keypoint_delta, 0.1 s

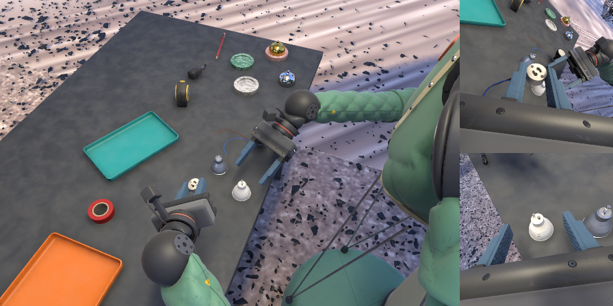R 58 744 558, -62 52 -59, -69 0 72, 74. L -74 639 437, 11 37 92, 93 -37 4, 27. Camera 816, 0 77 64, 100 0 0

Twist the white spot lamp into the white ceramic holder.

R497507497 L500500500475510499526490501
